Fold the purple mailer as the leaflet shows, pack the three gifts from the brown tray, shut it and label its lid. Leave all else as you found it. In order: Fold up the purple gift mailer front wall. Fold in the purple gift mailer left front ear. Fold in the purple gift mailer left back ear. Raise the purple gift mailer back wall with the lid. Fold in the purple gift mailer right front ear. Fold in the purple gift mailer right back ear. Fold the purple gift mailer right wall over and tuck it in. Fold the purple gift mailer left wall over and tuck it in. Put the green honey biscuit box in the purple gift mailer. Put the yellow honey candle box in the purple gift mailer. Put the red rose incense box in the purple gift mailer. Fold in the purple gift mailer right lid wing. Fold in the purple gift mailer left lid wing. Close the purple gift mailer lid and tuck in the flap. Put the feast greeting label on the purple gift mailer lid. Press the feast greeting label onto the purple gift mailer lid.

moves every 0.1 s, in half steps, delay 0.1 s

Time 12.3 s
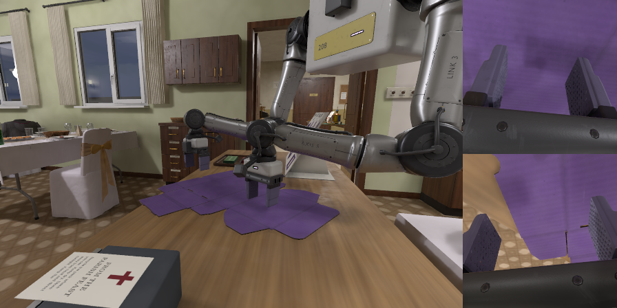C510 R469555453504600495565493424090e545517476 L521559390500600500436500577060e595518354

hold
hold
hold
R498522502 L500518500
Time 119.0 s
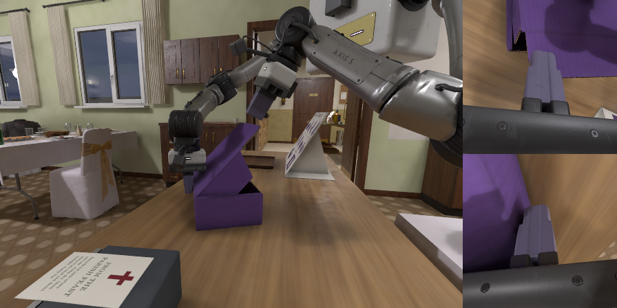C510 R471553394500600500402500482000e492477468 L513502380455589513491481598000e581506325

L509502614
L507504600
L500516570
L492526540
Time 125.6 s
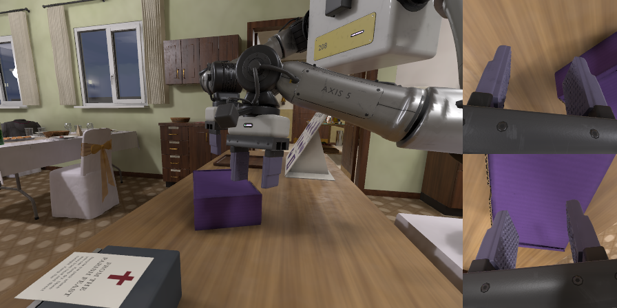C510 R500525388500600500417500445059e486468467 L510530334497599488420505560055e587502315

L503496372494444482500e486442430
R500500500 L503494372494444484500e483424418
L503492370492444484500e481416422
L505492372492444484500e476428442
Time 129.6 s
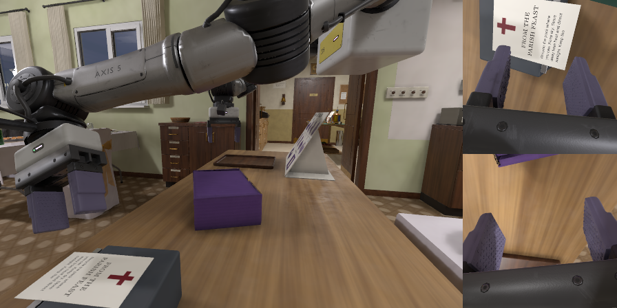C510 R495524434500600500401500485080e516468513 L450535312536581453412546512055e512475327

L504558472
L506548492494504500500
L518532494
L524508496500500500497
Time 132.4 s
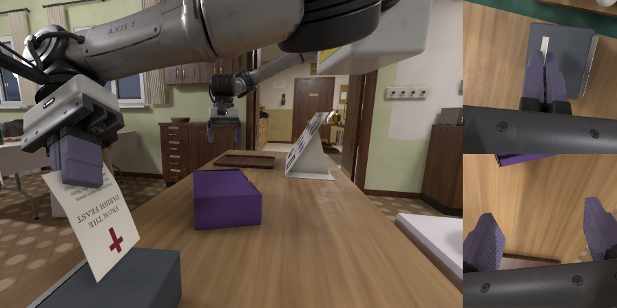C510 R495524434500600500401500485080e516468513 L460516304535575445414549512000e522468309

hold
L502502502
L502498504500502500500
L508496522500520498500
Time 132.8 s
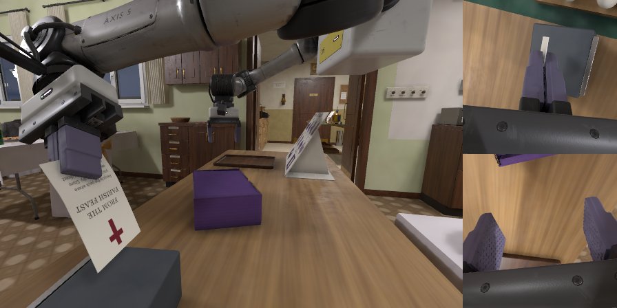C510 R495524434500600500401500485080e516468513 L461516305536575445414550512000e522467308

L518494544500540496500
L524494560500554496500
L524492564500558496500
L524492566500558494500
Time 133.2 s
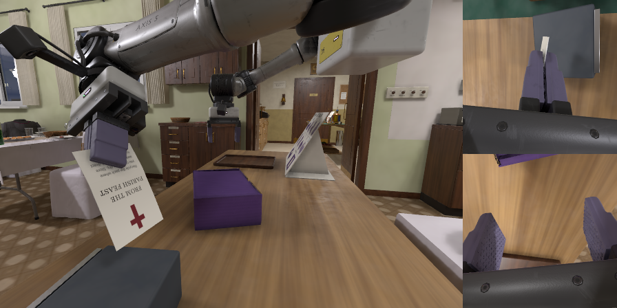C510 R495524434500600500401500485080e516468513 L465515315517575436424552540000e526467304

L524494568500558494500e512490484
L524496568500558494500
L524496568500558494500
L524500570498558496500
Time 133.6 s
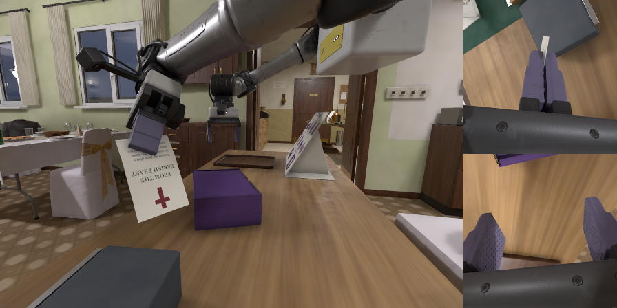C510 R495524434500600500401500485080e516468513 L470514330492574433450555567000e529466302

L524502570496558496500
L523504572496560496500
L524504570496558496500
L523504572496558498500
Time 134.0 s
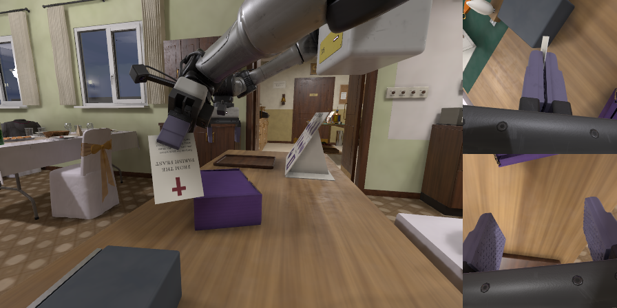C510 R495524434500600500401500485080e516468513 L475514344467573440482558580000e529467302

L525504572496558498500
L525504574494560500500e494500504
L525504572494558502500
L523504574494558504500
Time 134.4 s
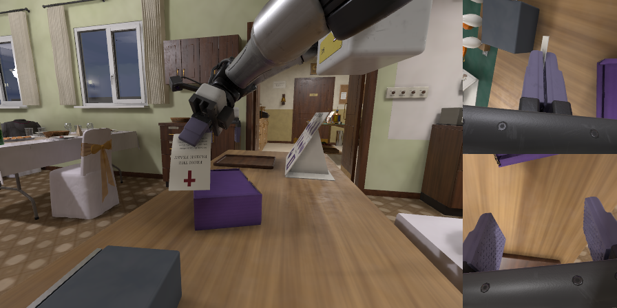C510 R495524434500600500401500485080e516468513 L480515359445571456516561577000e528468303

L525506574494558504500
L527508574492558502500
L527508574492558504500
L525510576494558506500e492504510
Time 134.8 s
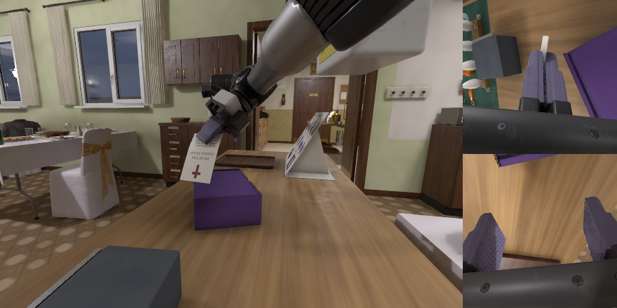C510 R495524434500600500401500485080e516468513 L485516375429567479544566561000e528470305

L527512576496558508500e492504510
L527514576498558510500e494506510
L529518576498558512500e496510510
L531518576498558512500e494510512
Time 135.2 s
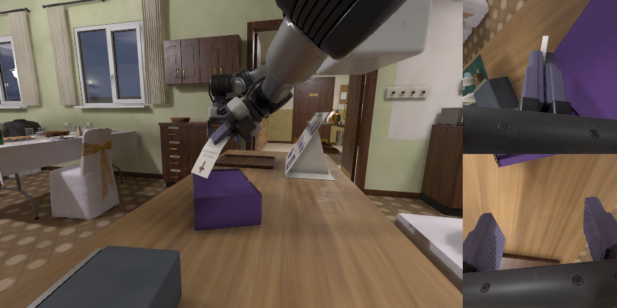C510 R495524434500600500401500485080e516468513 L491519391422562508560571537000e526471307

L531520574498558512500e494510512
L528518566498552510500e492506512
L524514554498542508500e492504512
L514508532500524506500e494502508
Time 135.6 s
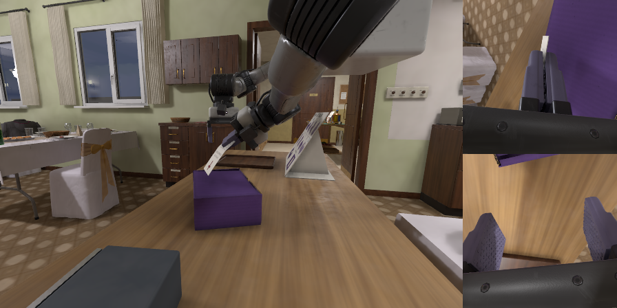C510 R495524434500600500401500485080e516468513 L497523404425556535564576513000e524473310

hold
hold
hold
hold
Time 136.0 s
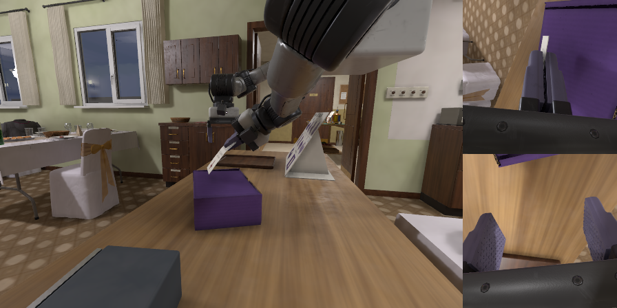C510 R495524434500600500401500485080e516468513 L498523406426555539563577511000e524473310

L490512496
R500500498500500500460 L484526492
R494506492500500500460 L480532490
R488512486500500500460 L484532492
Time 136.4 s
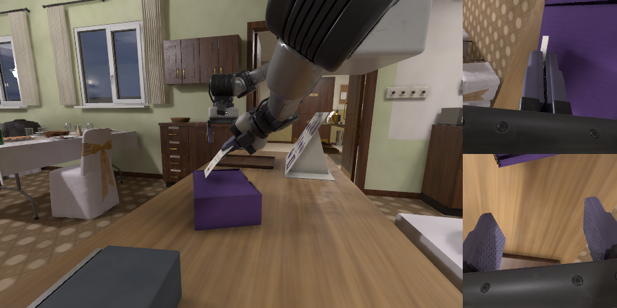C510 R494525434500600500401500485080e515468512 L495527405426555539563577511000e525474310

R484516480 L502534496
R480518476500500500460 L520536502
R478522470500500500460 L528536506
R476526468500500500460 L522534504
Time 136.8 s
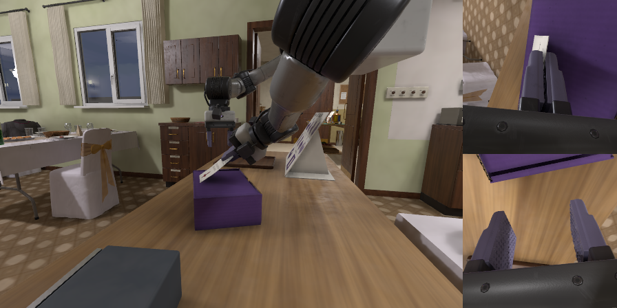C510 R491528430500600500401500485052e515469508 L497534405426555539563577511000e526476311

R472526466500498500467 L514530502
R472524468 L512530502e502512510
R474522470 L510528502
R478522474 L508524502
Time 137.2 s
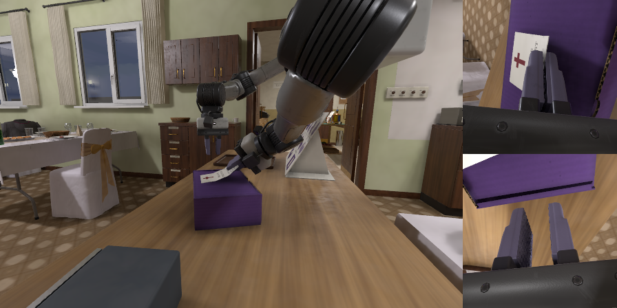C510 R485534422501600500401501484014e514471497 L500541405426555539563577511000e528481313

R482518476 L506518500
R488514480
R492508490 L500502500
hold
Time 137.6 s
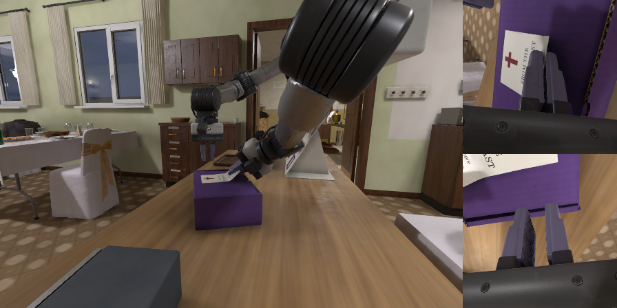C510 R482537418501600500401501484014e514473491 L501543405426555539563577511000e529482314

hold
hold
R504504474
R508510446
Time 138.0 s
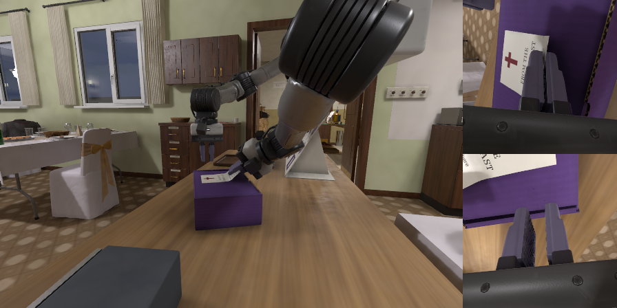C510 R482537417501600500401501484014e514473490 L501543405426555539563577511000e529482314

R513516420 L500500498
R513520418
R510532442
R506540470
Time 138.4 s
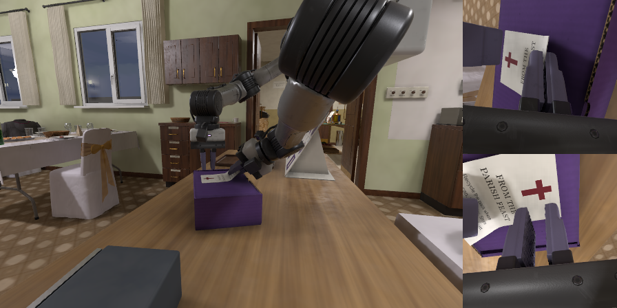C510 R485542402501600500401501484014e516475475 L501543405426555539563577511000e529482314

R502538494
R500526498 L500500500500500500513
R498512500
R500510500
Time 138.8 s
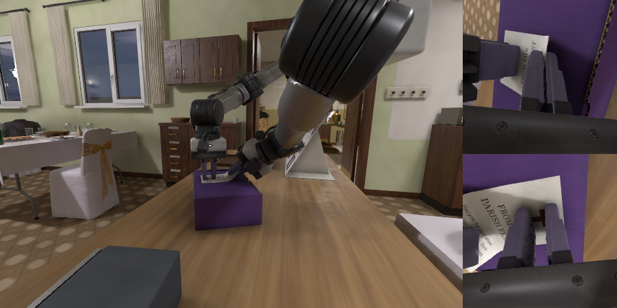C510 R485546401500600500401500484013e517477472 L501543405426555538563577511000e529482314

hold
hold
hold
hold
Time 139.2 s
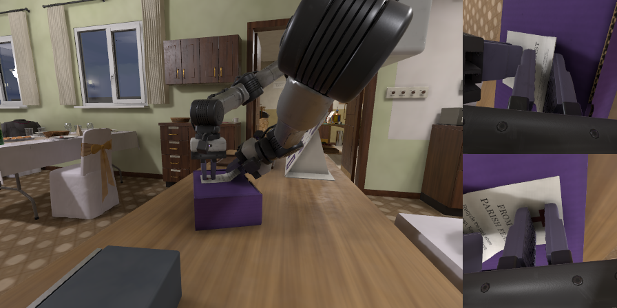C510 R485546401500600500401500484013e517477472 L500543405426555538563577511013e529482314

hold
hold
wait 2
L504500500
L504494500
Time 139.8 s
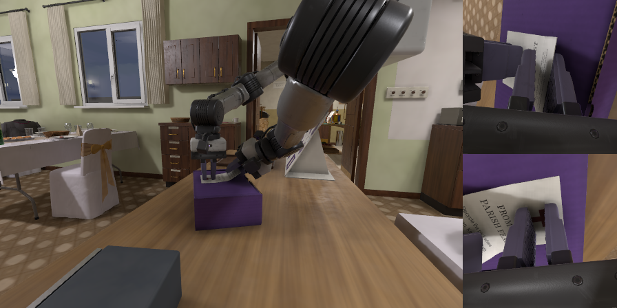C510 R485546401500600500401500484013e517477472 L500543405426555538562577511013e529482314

L510488502
L518482502
L530474504
L538468500500500498540
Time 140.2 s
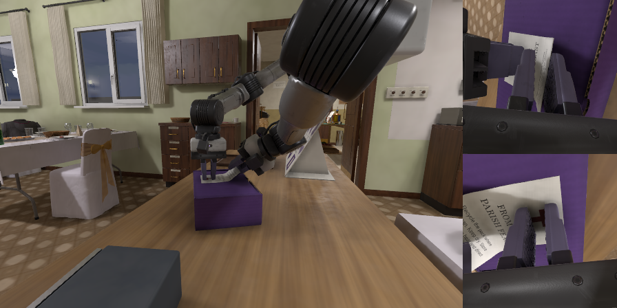C510 R485546401500600500401500484014e517477472 L504539406426555539563577511013e529482313

R502498500 L542460478498500498540
R504488502 L538458446498500496540e520462448
R512476500e490488518 L521466410494500490540e527430424
R524472502 L499478388490500482540e535406412
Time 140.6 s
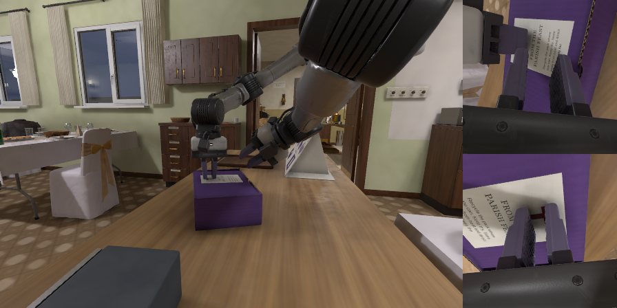C510 R486544401500600500401500484014e516477474 L511531396428559537566574509034e533474303

R538478506 L489486378488500480540e547394410
R554490510500500500500 L491488376490500478537e557394420
R560502510 L493488376490500478500
R554512508 L491488376488500478500
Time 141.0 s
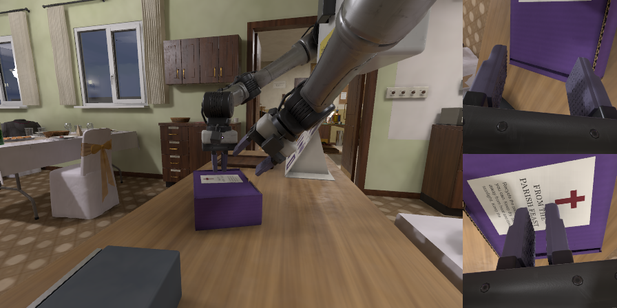C510 R494541403500600500401500484014e516476479 L509529374437570533576565505065e541458290

R536520506 L491488382488500480500
R522524504 L491490394490500482500
R510526502 L493492416494500486500
R502522500 L494494438494500490500
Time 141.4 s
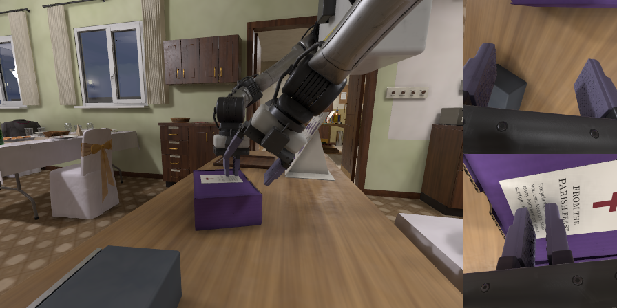C510 R501546404500600500401500484014e518480481 L507526349448581527584554500080e558438278

R498514500 L498496466496500494500
R500504500 L498498488
R500496500
R500482500
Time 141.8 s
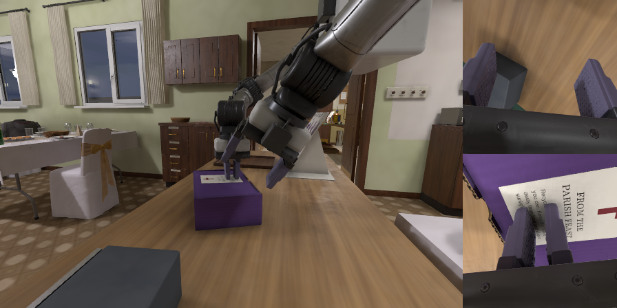C510 R501547404500600500401500484014e519481481 L507526344451583526586551499080e561435277

R500458500
R498438504500500500540
R500422526500500500540
R502416550500500500540
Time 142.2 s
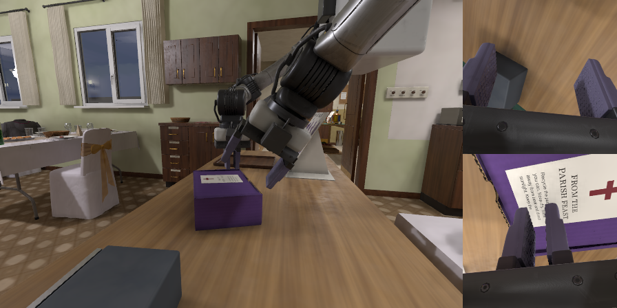C510 R501535405500600500401500484014e516477485 L507525344451583526586552499080e561435277

R505424578500500500540e481460584
R505436594500500500540
R505444600500500498540
R505450592500500498540
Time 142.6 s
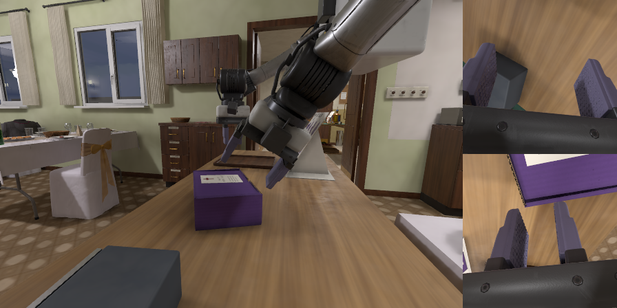C510 R502522420499600499401499484034e513471499 L507525344451583526586552499080e561435277

R505460572502500498540
R504470552502500500533
R502484528
hold
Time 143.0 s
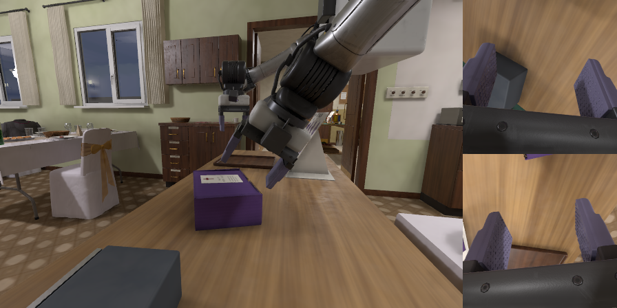C510 R503514434499600500401499484074e515465515 L507526344451583526586552499080e561435277

R500502500500500498500
hold
R500500500
hold
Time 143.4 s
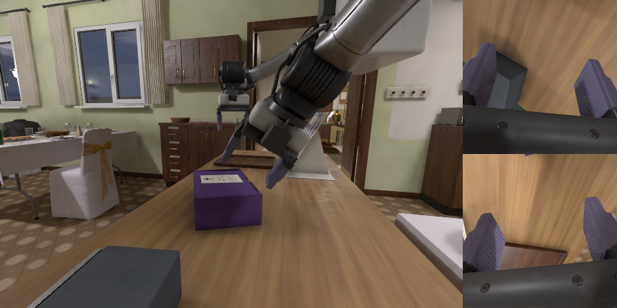C510 R503514434500600500401500484080e515465515 L507526344451583526586552499080e561435277

hold
hold
hold
hold
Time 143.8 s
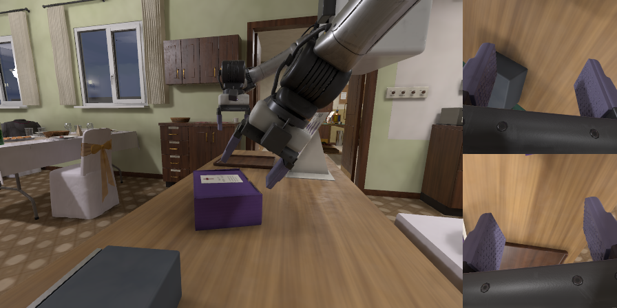C510 R503514434500600500401500484080e515465515 L507526344451583526586552499080e561435277

hold
hold
hold
hold
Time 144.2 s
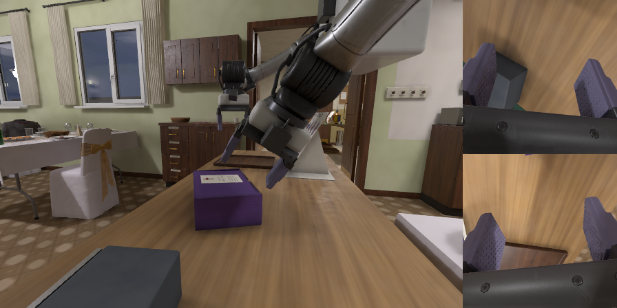C510 R503514434500600500401500484080e515465515 L507526344451583526586551499080e561435277

done
